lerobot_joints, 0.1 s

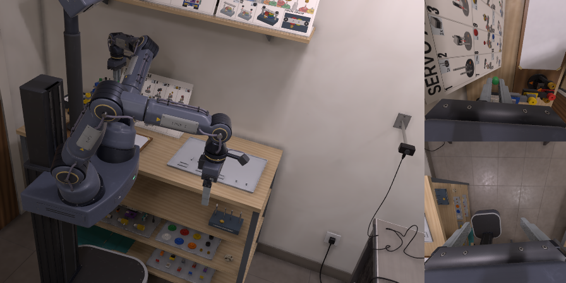R joints -16 31 -7 71 -16 82 13, 528 -188 359, 0 0 -100, 0 -100 0, 110. L joints 95 38 -51 62 44 79 -148, -188 686 232, 0 -1 -100, -15 -99 1, 14. Torso joints 584. Base. Camera 665 -1159 1136, -13 84 -52, 97 23 13
{"right_j1.pos": -16.0, "right_j2.pos": 30.6, "right_j3.pos": -7.2, "right_j4.pos": 71.2, "right_j5.pos": -16.2, "right_j6.pos": 82.3, "right_j7.pos": 12.5, "right_grip.pos": 100, "left_j1.pos": 94.6, "left_j2.pos": 37.7, "left_j3.pos": -51.5, "left_j4.pos": 61.7, "left_j5.pos": 43.6, "left_j6.pos": 79.3, "left_j7.pos": -147.8, "left_grip.pos": 13, "t1.pos": 583.7, "forward.pos": 0.0, "left.pos": 0.0, "turn_left.pos": 0.0}

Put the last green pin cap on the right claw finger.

{"right_j1.pos": -16.1, "right_j2.pos": 30.5, "right_j3.pos": -7.2, "right_j4.pos": 71.2, "right_j5.pos": -16.3, "right_j6.pos": 82.3, "right_j7.pos": 12.5, "right_grip.pos": 100, "left_j1.pos": 105.0, "left_j2.pos": 42.8, "left_j3.pos": -49.2, "left_j4.pos": 49.8, "left_j5.pos": 46.7, "left_j6.pos": 84.9, "left_j7.pos": -148.8, "left_grip.pos": 0, "t1.pos": 583.8, "forward.pos": 0.0, "left.pos": 0.0, "turn_left.pos": 0.0}
